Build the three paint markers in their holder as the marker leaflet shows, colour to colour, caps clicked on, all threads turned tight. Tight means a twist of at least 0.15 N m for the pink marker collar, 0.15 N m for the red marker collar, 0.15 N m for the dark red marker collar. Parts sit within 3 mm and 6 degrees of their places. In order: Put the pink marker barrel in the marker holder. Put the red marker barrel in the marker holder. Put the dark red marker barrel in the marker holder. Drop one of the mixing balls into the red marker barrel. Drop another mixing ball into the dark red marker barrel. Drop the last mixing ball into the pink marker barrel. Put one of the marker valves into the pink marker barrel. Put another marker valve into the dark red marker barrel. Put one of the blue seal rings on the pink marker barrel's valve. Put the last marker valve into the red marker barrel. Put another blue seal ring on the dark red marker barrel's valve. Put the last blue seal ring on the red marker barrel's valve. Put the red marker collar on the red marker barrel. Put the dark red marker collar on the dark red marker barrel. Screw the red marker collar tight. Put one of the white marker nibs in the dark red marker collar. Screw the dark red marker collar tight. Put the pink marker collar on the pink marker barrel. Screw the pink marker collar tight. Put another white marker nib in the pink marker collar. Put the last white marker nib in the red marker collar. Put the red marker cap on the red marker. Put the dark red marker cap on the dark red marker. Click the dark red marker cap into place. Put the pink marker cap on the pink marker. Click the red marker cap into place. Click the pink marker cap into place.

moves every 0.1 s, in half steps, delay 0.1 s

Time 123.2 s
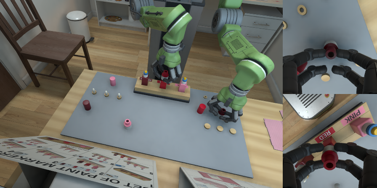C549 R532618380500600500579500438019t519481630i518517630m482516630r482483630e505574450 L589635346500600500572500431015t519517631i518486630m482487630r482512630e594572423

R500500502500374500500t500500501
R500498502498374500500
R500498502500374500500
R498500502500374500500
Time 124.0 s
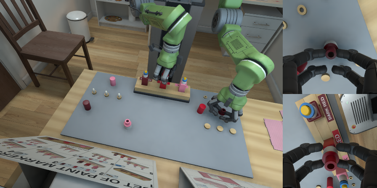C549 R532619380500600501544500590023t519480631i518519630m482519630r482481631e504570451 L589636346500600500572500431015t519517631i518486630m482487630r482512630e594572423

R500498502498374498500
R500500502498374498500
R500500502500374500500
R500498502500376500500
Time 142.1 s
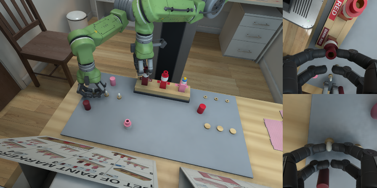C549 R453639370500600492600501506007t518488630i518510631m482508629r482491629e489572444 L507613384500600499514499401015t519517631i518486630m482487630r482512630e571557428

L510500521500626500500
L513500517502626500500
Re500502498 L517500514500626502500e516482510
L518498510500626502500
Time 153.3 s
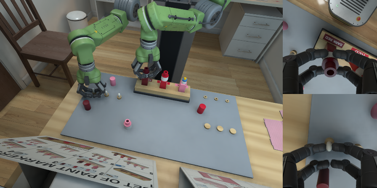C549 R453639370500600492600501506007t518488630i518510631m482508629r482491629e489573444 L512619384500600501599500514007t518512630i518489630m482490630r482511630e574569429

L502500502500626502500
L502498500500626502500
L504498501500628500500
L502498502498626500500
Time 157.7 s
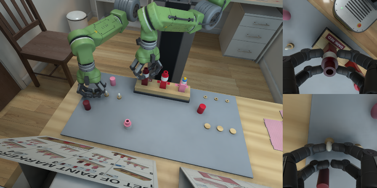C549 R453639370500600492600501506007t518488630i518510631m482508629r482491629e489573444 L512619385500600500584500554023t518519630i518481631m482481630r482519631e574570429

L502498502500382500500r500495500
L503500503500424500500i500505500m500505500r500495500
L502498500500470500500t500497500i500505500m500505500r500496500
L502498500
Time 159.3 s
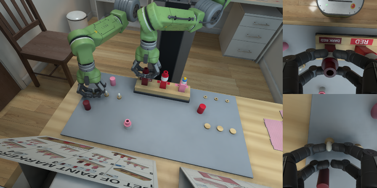C549 R453639370500600492600501506007t518488630i518510631m482508629r482491629e489573444 L511619384500600501596500471007t518512629i518489630m482490629r482510630e574568429

L502498502498624500500
L502498502500624500500
L502498500500624502500t500497498i500507496m500505498r500494497
L504500501500624502500t500498499i500506497m500504499r500495498
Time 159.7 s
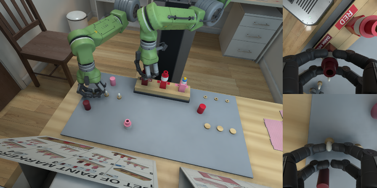C549 R453639370500600492600501506007t518488630i518510631m482508629r482491629e489573444 L511619385500600501538501408007t518512630i518489630m482490630r482510630e574566429

L504500501500624500500m500503499r500496498
L502498502500624500500t500499500i500504499m500502500r500497499
L502498500500626500500m500501500
L504498501500628502500
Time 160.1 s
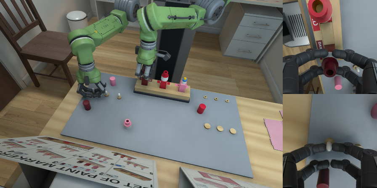C549 R453639370500600492600501506007t518488630i518510631m482508629r482491629e489573444 L511619385500600501454501411005t519510629i518489630m482493629r482510630e574564429

L504498501500626502500i500503499
L502498500500626502500m500496501r500497499
L502498500500620502500t499504501i500503499r500498499
L502496498500580502500i500503499
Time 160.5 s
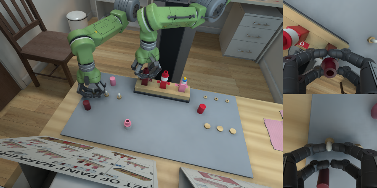C549 R453639370500600492600501506007t518488630i518510631m482508629r482491629e489573444 L511620385500600500403501478000t519504628i518489631m482499627r482511631e574562429

L502496498500534502500t499506503i500501499m500491503r500498499
Lt499505503i500505499m500494503r500494499
L500496500500506500500
Li500505499m500494503
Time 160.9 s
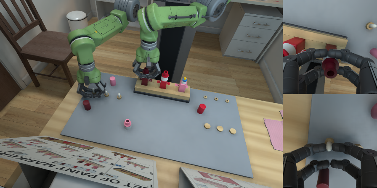C549 R453639370500600492600501506007t518488630i518510631m482508629r482491629e489573444 L512620385500600500400500500000t519503628i518489631m482500627r482512631e575561429

hold
hold
L502498500500500500500t499509503i500501499m500490503r500498499
L502498500500496500500t499514503i500495499m500484503r500504499
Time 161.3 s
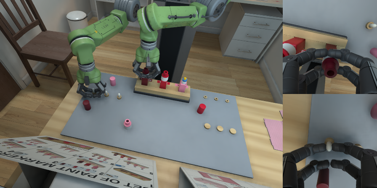C549 R454639370500600492600501506007t518488630i518510631m482508629r482491629e489573444 L512620385500600501400500501000t519503628i518490632m482500628r482511632e574561429

L502498500500490502500t499518504i500490499m500480503r500508499
L500496500498486502500t500519504i500490499m500478503r500508499
L500494500500484500500t500522506i500493500m500474505r500506500
L500492500500486500500t499524506i500497500m500471505
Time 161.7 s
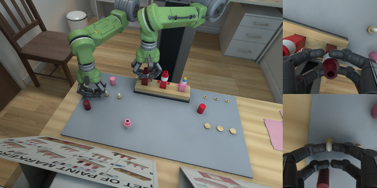C549 R453639370500600492600501506007t518488630i518510631m482508629r482491629e489573444 L512620385500600500400500490011t519508627i518481630m482497626r482518630e575561429

L504494501500488500500t499513502m500482503
L503488503500490500500t499499499m500499500
Re500502498 L502470502t500494499m500505500e498484498
L502452502t500506502m500501500r500501500
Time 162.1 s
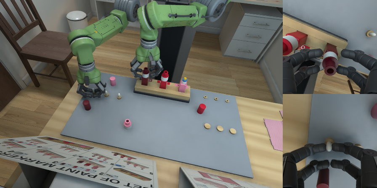C549 R453639370500600492600501506007t518488630i518510631m482508629r482491629e489573444 L512617385500600500402500482030t518526631i518480631m482474631r482520631e574561429

L500444498500498500500t500498499i500498500m500502500r500502500
L499446494502490500500t500498499
L493466476504470501500r500502500
L487490456508446502500
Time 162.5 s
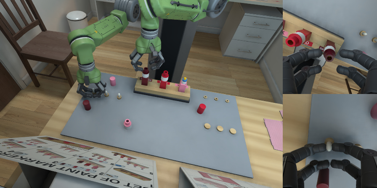C549 R454639370500600492600501506007t518488630i518510631m482508629r482491629e489573444 L511607384499600501403500477029t518523631i518478631m482477631r482522631e573557428

L481510436511422505500
L478520425510406508500
L477524421510400510500
L477526421508398512500
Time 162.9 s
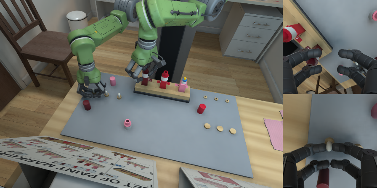C549 R453639370500600492600501506007t518488630i518510631m482508629r482491629e489573444 L506610370494600507431500428029t518522631i518478631m482477631r482523631e567556419

L477524421505398513500
L476526423503398515500
L476526423498398516500
L476526423497398516500
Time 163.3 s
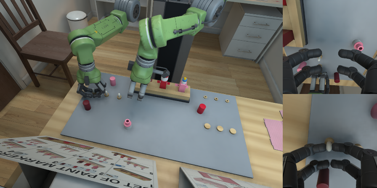C549 R453639370500600492600501506007t518488630i518510631m482508629r482491629e489573444 L501615354482598502495501400029t518522631i518478631m482477631r482523631e564558410

L476526425493398515500
L474526424491398514500
L473526428489402512500
L475524437490412510500
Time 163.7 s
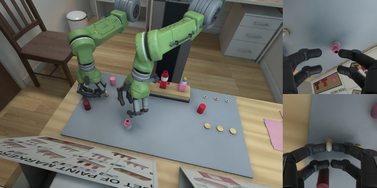C549 R454639370500600492600501506007t518488630i518510631m482508629r482491629e489573444 L495621337478596483562500422029t518522631i518478631m482477631r482523631e561557406

L481526455490438508500
L491528475493464505500
L498520491496484501500
L500506500498494502500
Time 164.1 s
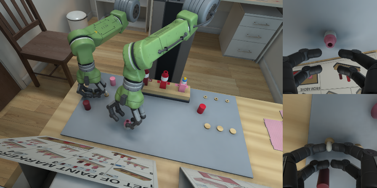C549 R453639370500600492600501506007t518488630i518510631m482508629r482491629e489573444 L492626328484594471587500452029t518522631i518478631m482477631r482523631e555553402

hold
hold
hold
hold
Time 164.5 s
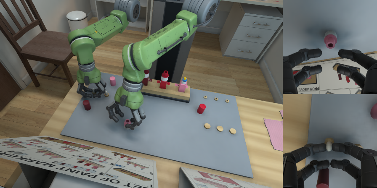C549 R454639370500600492600501506007t518488630i518510631m482508629r482491629e489573444 L492626328484594470588500453029t518522631i518478631m482477631r482523631e555553402

hold
L504502501
L504516501498502500500
L503532503t500498500i500503500m500503500r500497500
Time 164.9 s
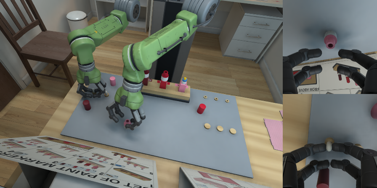C549 R453639370500600492600501506007t518488630i518510631m482508629r482491629e489573444 L492627328484594470588500452029t518522631i518478631m482477631r482523631e555553402

L502534502t500496500i500505500m500505500r500495500
L502524502t500496500m500505500r500495500
L502512502t500496500i500505500m500505500r500495500
Lt500497500i500505500m500505500r500495500
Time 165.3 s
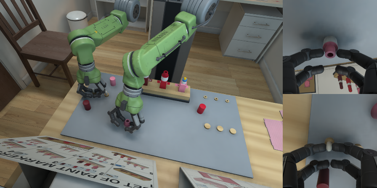C549 R453639370500600492600501506007t518488630i518510631m482508629r482491629e489573444 L492634328484594470588500452021t518519631i518482631m482482631r482518631e554552401

Lt500497500
Lt500497500
L504498501t500500499i500502499m500502499r500498499
Lt500498497i500506496m500504497r500495497
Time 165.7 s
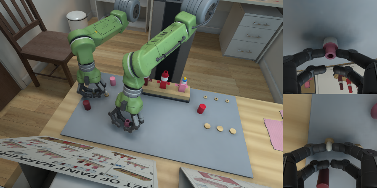C549 R453639370500600492600501506007t518488630i518510631m482508629r482491629e489573444 L492634328484594470588500452016t518516631i518485631m482486631r482514631e554552401

Lt500497497i500509495m500507496r500493496
Lt500496497i500507496
Lt500494498i500508497m500506498r500495498
Lr500496499
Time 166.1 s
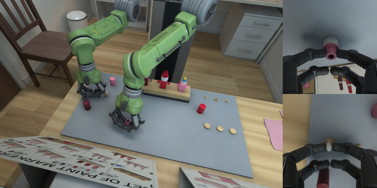C549 R453639370500600492600501506007t518488630i518510631m482508629r482491629e489573444 L492634328484594470588500452014t518516630i518487629m482492627r482508627e554552401

Li500508498m500502500r500498500
Lt500496498i500506498m500499501r500500501
L505490505t500497498i500505498m500498501r500502501
L508478508500504500500t500498499i500504499m500497502
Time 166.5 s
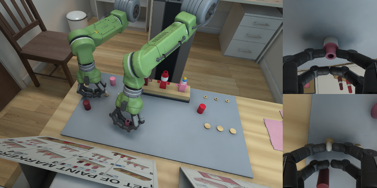C549 R453639370500600492600501506007t518488630i518510631m482508629r482491629e489573444 L492634328484594470588500452014t518516630i518486631m482493628r482507628e554552401

L524466520500512500500i500503499r500503502
L551456540500526500500m500498502
L574450562500538500500t500498500m500498501
L590444575500546498500i500502499r500502501
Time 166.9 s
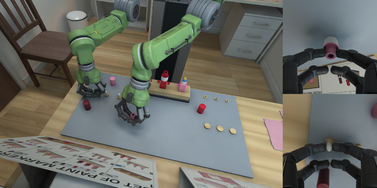C549 R453639370500600492600500506007t518488630i518510631m482508629r482491629e489573444 L499627334480594472581500441014t518516631i518486631m482490629r482510630e561559407

L597442581500550498500t500499499
L599442581502550498500m500499500
L597442581502552498500
L595442581502552498500
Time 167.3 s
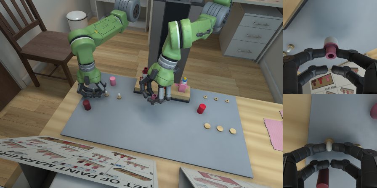C549 R454639370500600492600501506007t518488630i518510631m482508629r482491629e489573444 L518615350472594480556499417015t518517631i518486631m482489630r482511630e579568422

L595442581500552498500
L597442579501550496500
L592444576503548497500r500501500
L583450570503544497500t500499500
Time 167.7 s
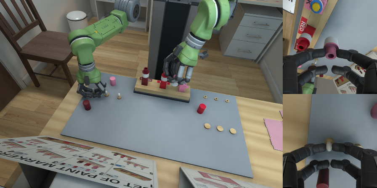C549 R454639370500600492600501506007t518488630i518510631m482508629r482491629e489573444 L537603366468594490524498403015t518517631i518486631m482488630r482511630e591569435

L562470555502536498500
L538496533502522498500
L517510516502510498500
L507508506500504498500
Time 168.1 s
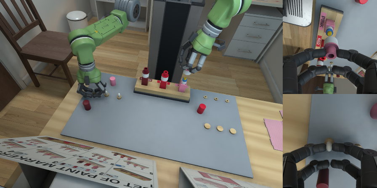C549 R454639370500600492600501506007t518488630i518510631m482508629r482491629e489573444 L548598376467594498503499400015t518517631i518486631m482488630r482512630e595566444

hold
hold
hold
L501516504502500502500
L501534504501500504500
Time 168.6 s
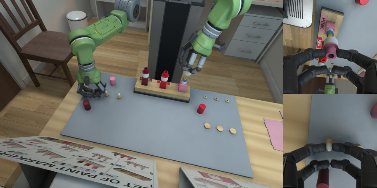C549 R454639370500600492600501506007t518488630i518510631m482508629r482491629e489573444 L548599376468595498502499400015t518517631i518486631m482488630r482512630e596566444

L502546502
L502546502
L502536502
L500522502
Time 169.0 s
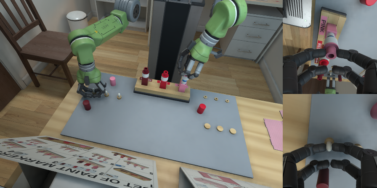C549 R454639370500600492600501506007t518488630i518510631m482508629r482491629e489573444 L548607377466594499502500400015t518517631i518486631m482488630r482512630e596568446

L500510502
L502504502
hold
hold
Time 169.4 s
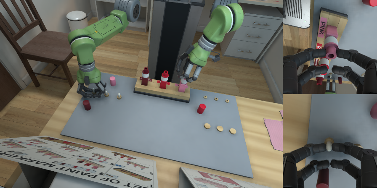C549 R454639370500600492600501506007t518488630i518510631m482508629r482491629e489573444 L548610377466594499502500400015t518517631i518486631m482488630r482512630e597569447

L502502500
L502504502500508500500
L503504507500548500500
Re500502500 L505502513500592500500e483476455
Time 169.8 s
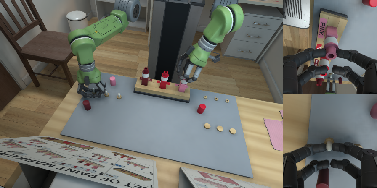C549 R454639370500600492600501506007t518488630i518510631m482508629r482491629e489573444 L548611377466594500500500400015t518517631i518486631m482488630r482512630e597569447

Re500504500 L507500514500618500500t500499500i500501500e480464444
Re500504500 L510500512500608500500t500501500i500499500e481462449
L503496505500530502500t500502500i500498500m500498500r500502500
L497494497500444500500t500503500i500497500m500497500r500503500
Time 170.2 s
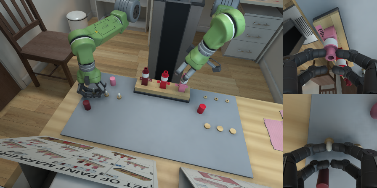C549 R454639370500600492600501506007t518488630i518510631m482508629r482491629e489574444 L550611379474594522436500423015t518517631i518486631m482488630r482512630e593563437

L494498492497396495500t500503500i500497500m500496500r500504500
L494506488496386491500t500505500i500494500m500492500r500507500
L499518487500384484500t500503500r500507500
L505524487502386480500t500501500m500494501
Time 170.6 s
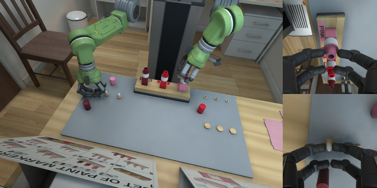C549 R454639370500600491600501506007t518488630i518510631m482508629r482491629e489574444 L548611377470595504486500401023t518521631i518482631m482484630r482516630e596568445

L508526490507384477500
L512524492513384478500
L514520501516384483500
L515514505518384485500
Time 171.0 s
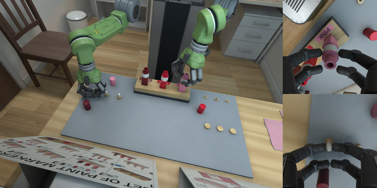C549 R454639370500600492600501506007t518488630i518510631m482508629r482491629e489574444 L550617375488599491562500421028t518522631i518478631m482479631r482521630e596570445

L510508508518384492500
L506504510515384497500
L505502507508384500500
L502500502504386499500
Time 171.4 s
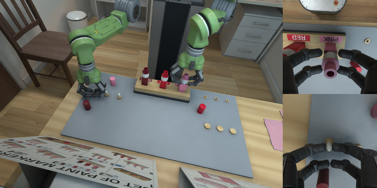C549 R454639370500600492600501506007t518488630i518510631m482508629r482491629e489574444 L553619376499600499600501492028t518522631i518478631m482479631r482521630e594571441

L502496500500386500500
L502492502500386500500
L502492502500384500500
L502494502500384500500t500496500i500503500m500503500r500498501
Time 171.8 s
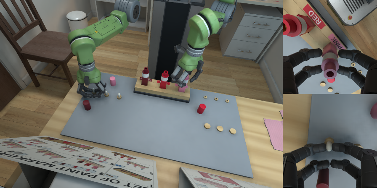C549 R454639370500600492600501506007t518488630i518510631m482508629r482491629e489574444 L553618376500600500574500567028t518522631i518478631m482479631r482521630e593573440

L500496500500384500500t500494500i500509500m500509500r500492501
L500498500500394500500t500494500i500506500m500510500r500490500
L500500502500432500500i500506500m500505500r500494500
L502500502500472500500t500498500i500505500m500504500r500495500
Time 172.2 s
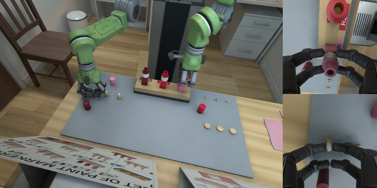C549 R454639370500600492600501506007t518488630i518510631m482508629r482491629e489574444 L553618376500600500503500600017t518517631i518484631m482485631r482516631e592574439

Lt500498500r500497500
Lt500497500
Lt500500499i500501499m500501499r500499499
Lt500499498i500504497m500504497r500496497
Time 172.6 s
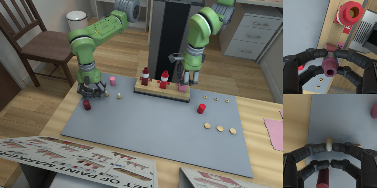C549 R454639370500600492600501506007t518488630i518510631m482508629r482491629e489574444 L553618376500600500491500600010t518514631i518488631m482488631r482512631e592575439

L502498502500504500500t500498497i500506496m500506496r500494496
L502498502500540500500
L502498502500588502500t500497499i500506497m500505498r500493497
L500500502500618502500i500507497m500505498
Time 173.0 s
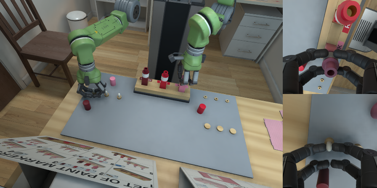C549 R454639370500600492600501506007t518488630i518510631m482508629r482491629e489574444 L553618376500600500501500600007t518513629i518490630m482491629r482511630e592574439

L502500502500624500500t500497499m500506497r500492496
L502500500500626500500i500508496m500507497r500491496
L502498500500626500500
L500498500500626502500
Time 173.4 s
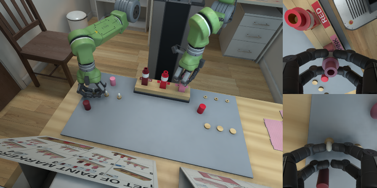C549 R454639370500600492600501506007t518488630i518510631m482508629r482491629e489574444 L553618376500600500576500565007t518512629i518490630m482491629r482511630e593573440

L500500502500626500500m500506497r500492496
L502500502498626500500t500498499i500507496m500505497r500493496
L502498502500626500500i500506496
L502498502500628500500i500505497m500504498r500494497
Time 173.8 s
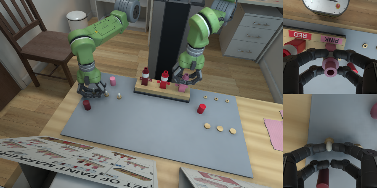C549 R454639370500600492600501506007t518488630i518510631m482508629r482491629e489574444 L553618376500600500598500482006t518512629i518490631m482491630r482511631e593571440

L502498502500626500500t500499499
L502500502500626502500m500503498
L502500500500626500500
L502500500500626500500t500499500
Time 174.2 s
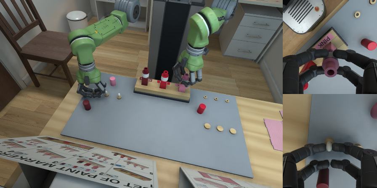C549 R454639370500600492600501506007t518488630i518510631m482508629r482491629e489574444 L553618376500600500547500412007t518513629i518490631m482491630r482511631e593568441

L500498502500626500500m500504498
L502498502500624502500
L502498502500626502500t500498499
L502500502500626500500
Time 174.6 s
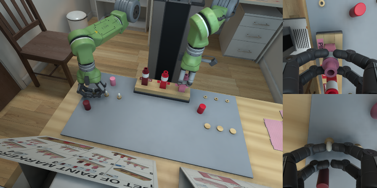C549 R454639370500600492600501506007t518488630i518510631m482508629r482491629e489574444 L553618376500600500461500408007t518513630i518490631m482491630r482511631e593566441

L500500500498626500500t500499499
L502500500498626500500m500503498
L502498502500626502500
L502500502500626500500
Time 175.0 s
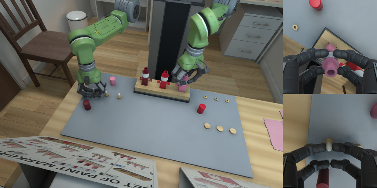C549 R454639370500600492600501506007t518488630i518510631m482508629r482491629e489574444 L553618376500600500404500472007t518513629i518490631m482491630r482511631e594563441

L500498500500624500500
Re500500498 L500500502500626500500t501500500i500502498m500501499r500497498e500478500
L502498502500620502500t500503501i500497499m500496500r500502499
L502498502500546502500t500506501i500492500m500491501r500507500
